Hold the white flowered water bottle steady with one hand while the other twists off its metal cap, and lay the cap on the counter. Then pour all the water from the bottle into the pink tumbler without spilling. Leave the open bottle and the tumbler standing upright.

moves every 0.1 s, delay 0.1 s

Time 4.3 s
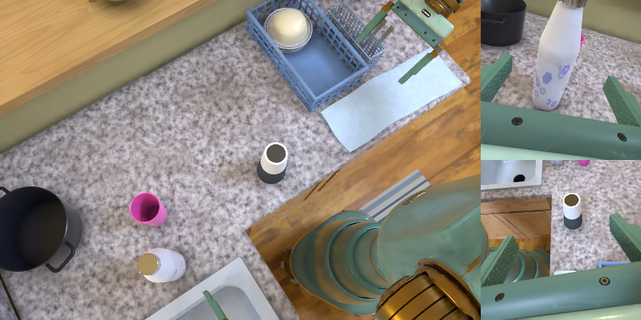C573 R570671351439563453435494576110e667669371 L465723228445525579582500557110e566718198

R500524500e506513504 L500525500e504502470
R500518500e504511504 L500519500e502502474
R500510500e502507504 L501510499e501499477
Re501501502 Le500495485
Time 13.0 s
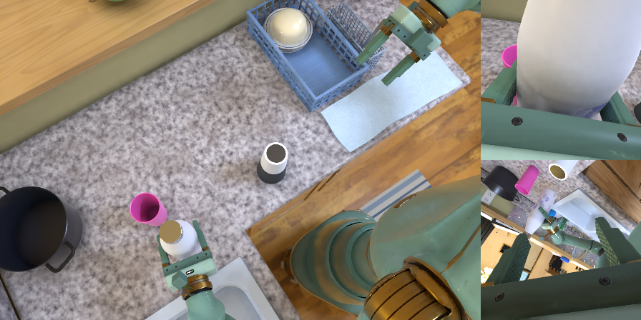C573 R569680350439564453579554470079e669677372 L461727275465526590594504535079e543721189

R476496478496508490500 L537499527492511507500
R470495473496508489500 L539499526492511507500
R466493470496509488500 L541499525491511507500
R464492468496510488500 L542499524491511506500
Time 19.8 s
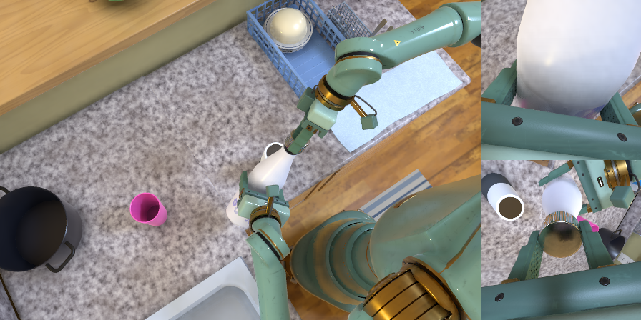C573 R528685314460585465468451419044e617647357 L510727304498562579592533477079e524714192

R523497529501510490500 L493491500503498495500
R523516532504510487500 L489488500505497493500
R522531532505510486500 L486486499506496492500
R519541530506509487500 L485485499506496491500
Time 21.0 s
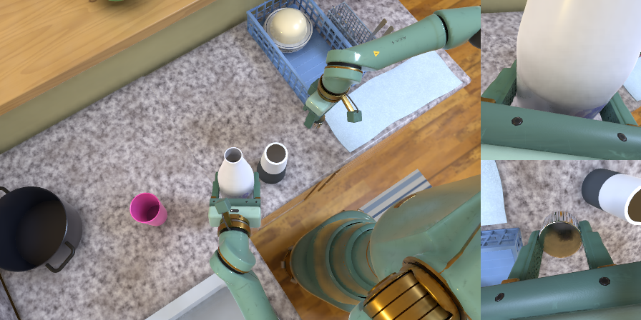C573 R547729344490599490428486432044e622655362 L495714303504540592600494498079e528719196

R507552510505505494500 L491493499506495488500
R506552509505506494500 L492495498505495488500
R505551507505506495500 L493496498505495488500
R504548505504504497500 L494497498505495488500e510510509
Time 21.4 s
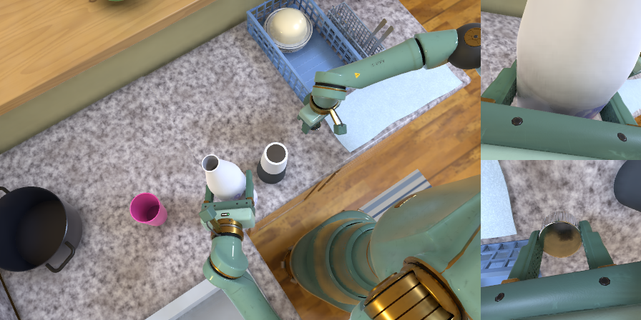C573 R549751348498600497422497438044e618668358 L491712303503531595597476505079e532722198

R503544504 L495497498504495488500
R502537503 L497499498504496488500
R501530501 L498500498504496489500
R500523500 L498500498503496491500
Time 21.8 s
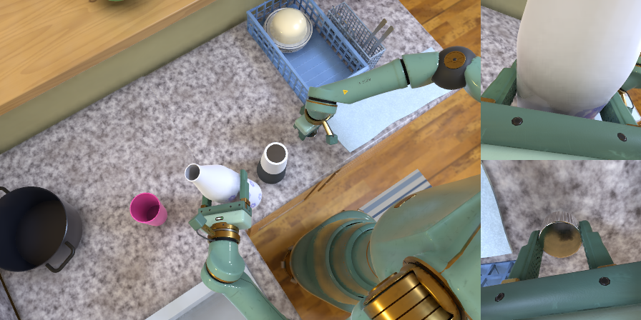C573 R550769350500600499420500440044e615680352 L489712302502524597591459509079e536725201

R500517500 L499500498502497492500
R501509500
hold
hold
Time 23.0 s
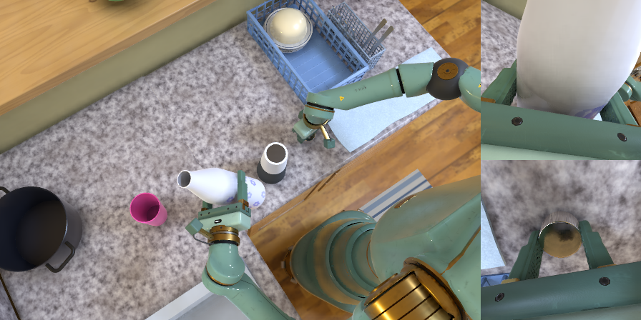C573 R550775350500600500420500440044e614685349 L489712302500522598586450511079e538727203

R501501500 L495510500501500491500
R500499500 L493515500502500487500
R500495500 L492518499502500486500
R501484500 L492521498501500484500
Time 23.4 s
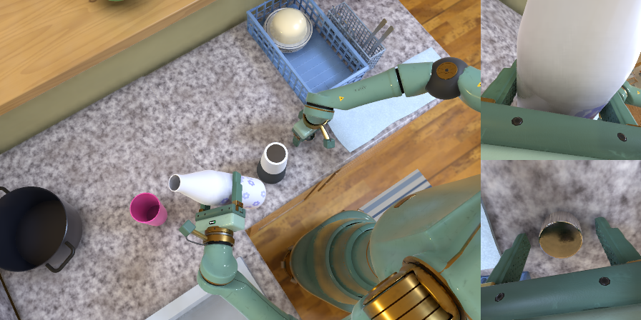C573 R550775350500600500420500440079e614685349 L486718302503519598578439509079e539727204

R501471502501500501500 L492523498501501483500
R501463505504500506500 L492525499502501483500
R501461507507500511500 L492526500502500483500
R502457509510500514500 L493527500501500483500
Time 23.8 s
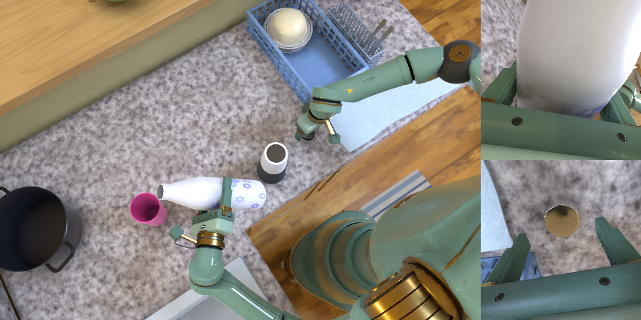C573 R550763351494600504420498440079e617677355 L483728301509515599561421506079e538728207

R503454510511500515500e528470523 L493526499501500482500e497502512
R503452512511500516500 L492521498501500483500e496502512
R504450514511500516500 L492514499501500484500
R506447516511500516500 L493506499501500485500
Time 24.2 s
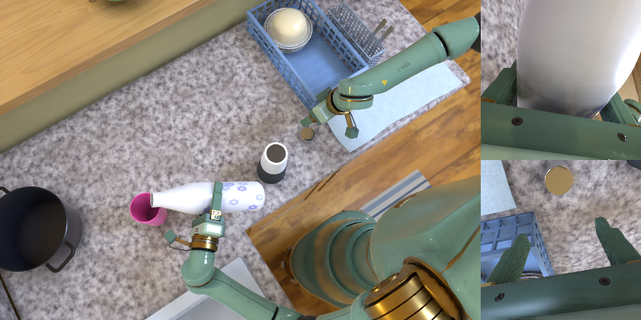C573 R551744356472594519422489438079e628664365 L479739301512510599540408504079e537729212

R507444517511500516500 L495499499501500487500
R509443517511500515500 L497495499501500490500
R509444518511500515500 L499495500500500491500
R509446519510500514500 L499496500500500493500
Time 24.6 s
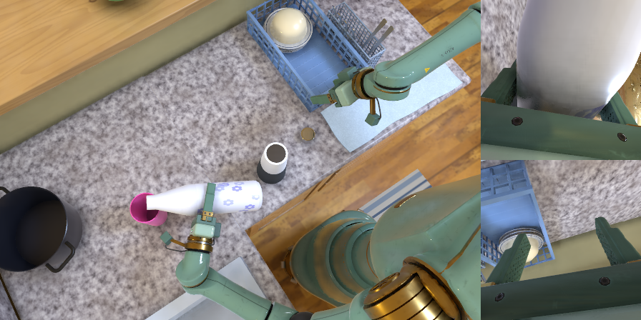C573 R554720362452581533426481436079e642651371 L477739301514506599523403502079e534729214

R509449518509501512500 L499496500501500495500
R509456516508501510500 L500497500501500497500
R507464513506500508500
R504479508504500505500
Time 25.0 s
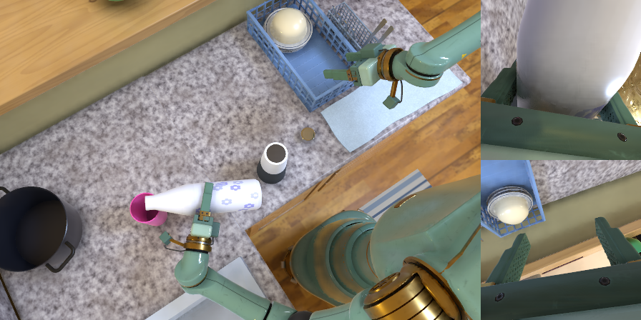C573 R558700369439567542429477434079e655643372 L477738301514504599517402502079e534729214

R502492503
hold
L500499499500500499500
hold
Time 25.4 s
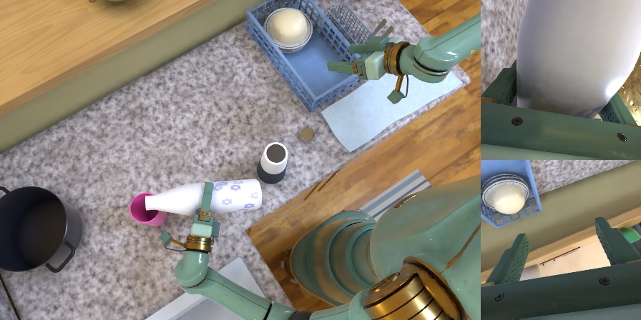C573 R558697371437564543430476433079e658641372 L477738301514504599517402502079e534729214

hold
hold
L501498499
hold
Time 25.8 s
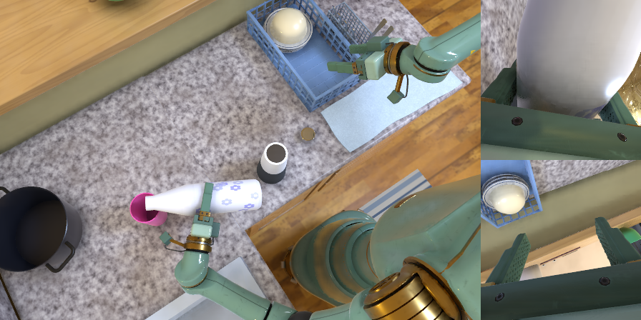C573 R558697371437564544429476433079e658641372 L477738301514504599517401502079e534729214

hold
hold
L501493500500500496500
L500489500501501492500
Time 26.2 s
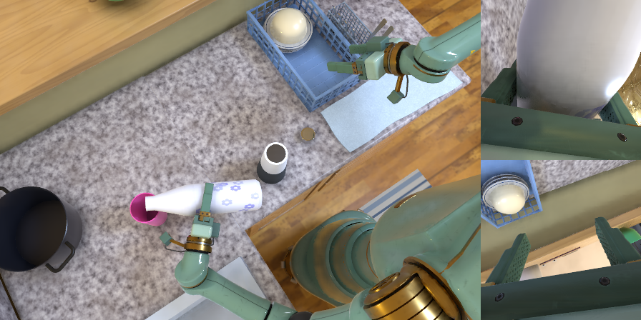C573 R558697371437564544429476433079e658641372 L477738301514504599517401502079e534729214

L500488499501501491500
L499490499501500492500
L499491499501500494500
L500492499501500495500
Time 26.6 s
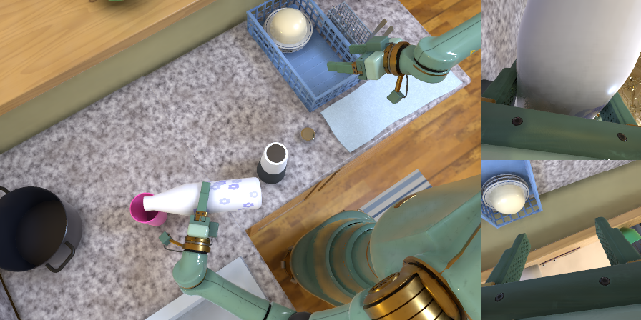C573 R558697371437564544429476433079e658641372 L476734301515501599505400500079e533728214

L500493499500500496500
L500494500500500496500
L500494500500500497500
L500495500501500497500
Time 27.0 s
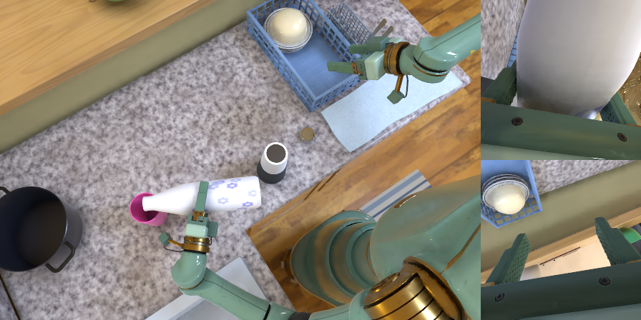C573 R558697371437564544429476433079e658641372 L476732301515500599499400500079e533728214

L500496499
L500496499500500498500
L500496500500500498500
L500496500
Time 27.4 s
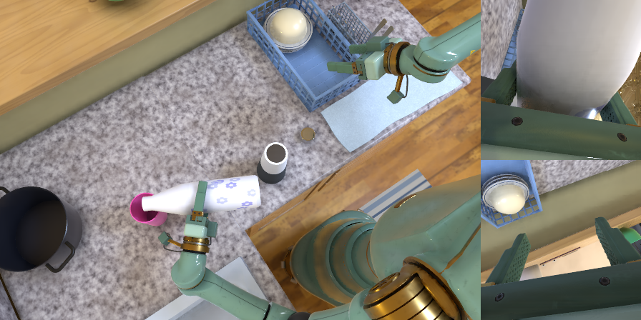C573 R558697371437564544429476433079e658641372 L476730300515499599496400500079e533728214

L500496500500500498500
L500496499
L500497499500500499500
L500497500501500498500
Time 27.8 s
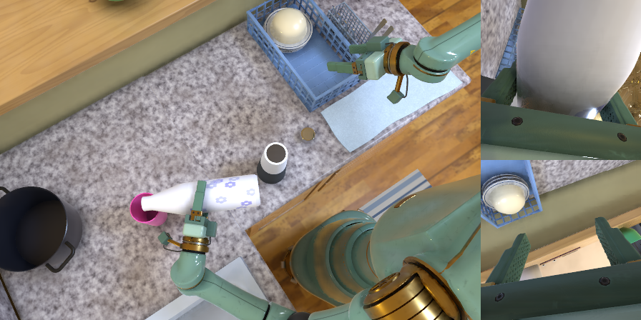C573 R558697371437564544429476433079e658641372 L476729300515499599494400500079e533728214

L500496500
L501496500500500498500
L501496499
L500497499500500499500
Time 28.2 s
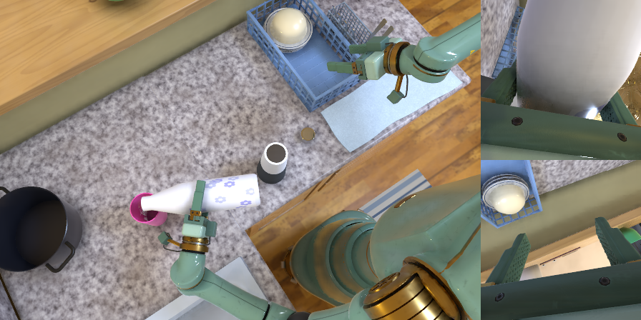C573 R558697371437564544429476433079e658641372 L476728301515498599491400499079e532728214

L500496500500500499500
L500496500500500498500
hold
L500497499501500498500
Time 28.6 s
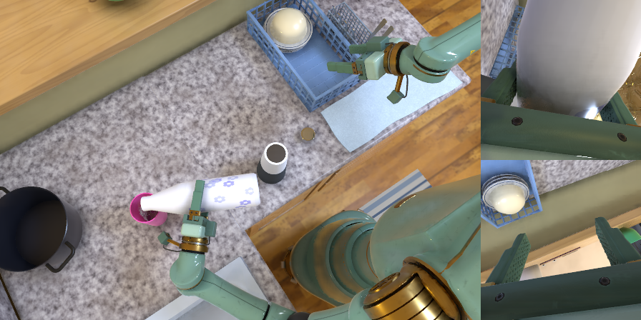C573 R558697371437564544429476433079e658641372 L475728300515498599489401499079e532728214

L500496500
L500496500500500498500
L500496500
L501496499500500499500e502501503
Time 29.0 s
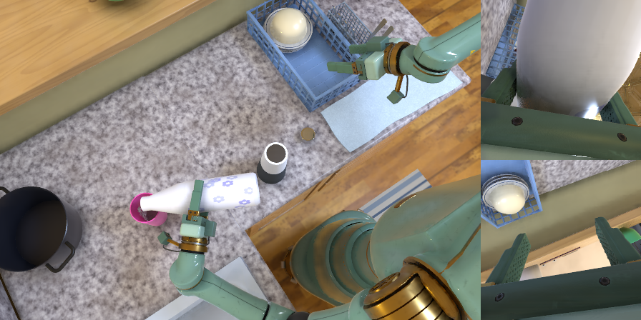C573 R558697371437564544429476433079e658641372 L475727300515497599487401499079e532728214

L501496499501500499500
L500497500501500498500
L500497500
L500497500500500499500
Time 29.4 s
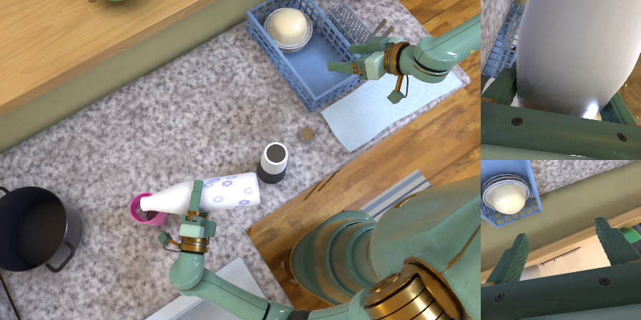C573 R558697371437564544429476433079e658641372 L475726300515495599485401498079e533728215

L500496500500500499500
L500496500500500498500
L500496499
L500497499500500499500
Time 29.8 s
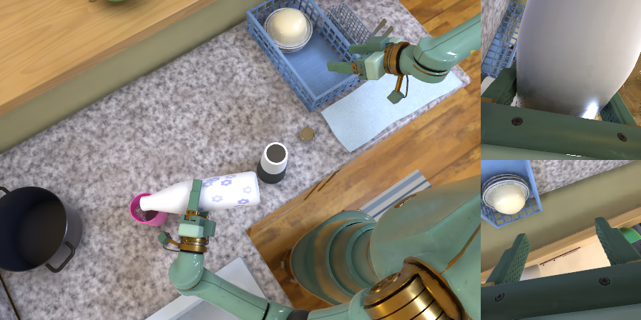C573 R558697371437564544429476433079e658641372 L475725300514495599482402498079e532728215

L500497500500500499500
L500497500500500498500
L500496500500500498500
hold
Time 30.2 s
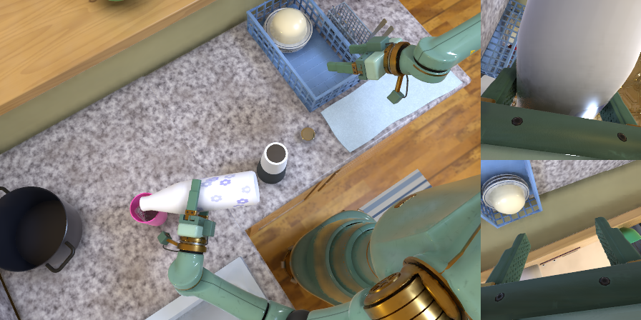C573 R558697371437564544429476433079e658641372 L475724300514495599480402498079e532728215

L500497499500500499500
L499497499500500498500
L499497500
L500497500501500499500
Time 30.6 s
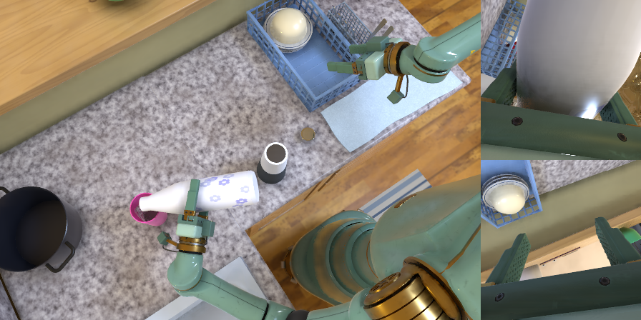C573 R558697371437564544429476433079e658641372 L474723300514495599478402498079e532728215

L500497500501500498500
L500497499
L500497499
hold
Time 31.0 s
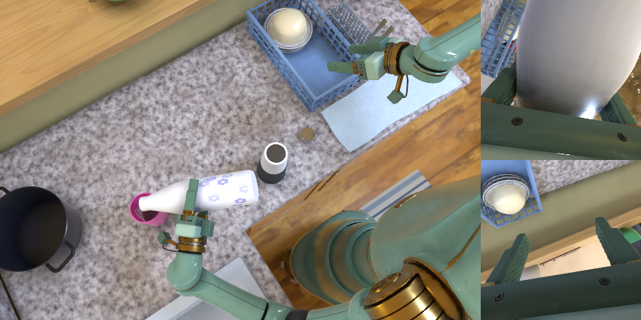C573 R558697371437564544429476433079e658641372 L474722300514493599476403497079e532728215

hold
L501499500
hold
hold
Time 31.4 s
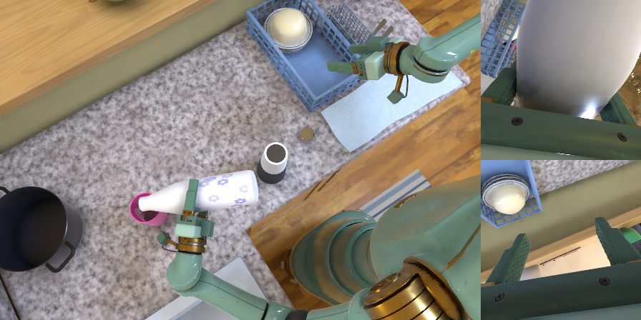C573 R558697371437564544429476433079e658641372 L474722300514493599476403497079e532728215

hold
hold
L501499500
hold
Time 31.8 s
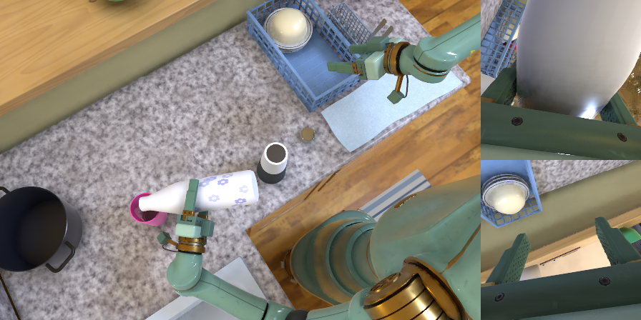C573 R558697371437564544429476433079e658641372 L474722300514493599476403497079e532728215

hold
L500499500
hold
L500498500500500499500
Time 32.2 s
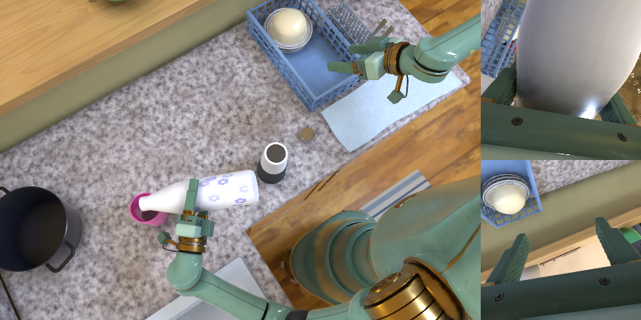C573 R558697371437564544429476433079e658641372 L474722300514493599476403497079e532728215

L500497500500500498500
L500496500500500498500
L499496499500500498500
L499495499500500497500
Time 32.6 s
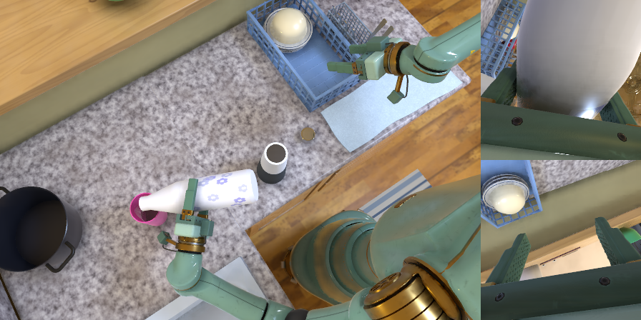C573 R558697371437564544429476433079e658641372 L474721300514493599474403497079e532728215

L499495499500500497500
L498495500501500497500
L498495500501500497500
L498495500500500497500
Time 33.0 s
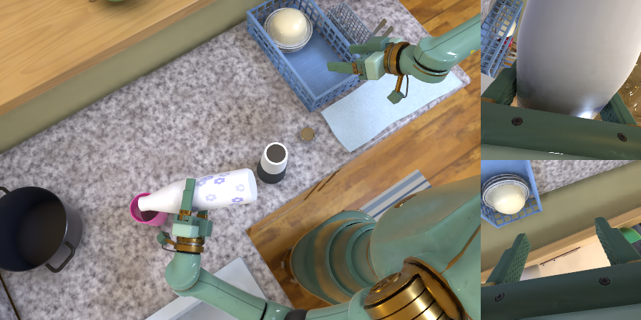C573 R558697371437564544429476433079e658641372 L473720300514492599470405496079e531728216

L498494499500500497500
L498493499501500496500
L497493499501500495500
L497493500501500495500
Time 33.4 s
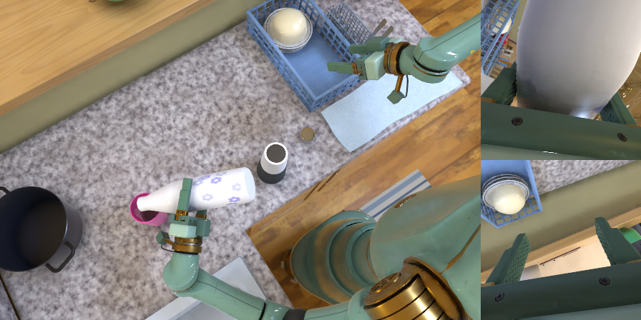C573 R558697371437564544429476433079e658641372 L472718300513490599465407496079e530728216

L496492499500500495500
L495491499500500494500
L494490499501500493500
L494490499501500492500
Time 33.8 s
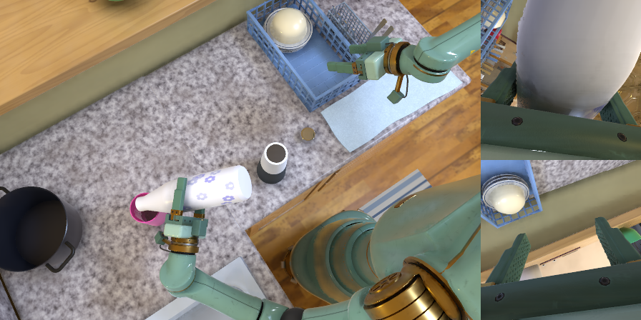C573 R558697371437564544429476433079e658641372 L470715300512489599457410495079e529727216

L494490499501500493500
L496493499501500495500
hold
L500498500
